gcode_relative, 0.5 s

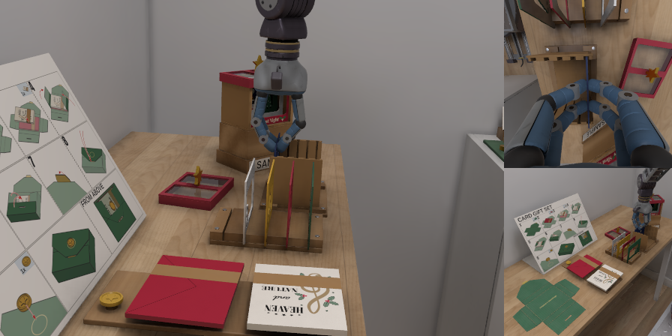R 743 -398 109, 0 0 -100, 100 0 0, 0, tips 18 -7 146, 18 6 146, -18 7 146, -18 -7 146. Camera 686 608 383, 9 -95 -31, -99 -11 4

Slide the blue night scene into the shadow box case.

G91 G1 X0.0 Y0.2 Z-0.7 A0.0 B0.0 C0.0 S6.4
M100 (thumb) 0.0 -14.0 5.4
M100 (index) 0.0 18.7 7.3
M100 (middle) 0.0 16.2 6.9
M100 (ring) 0.0 -16.9 6.5
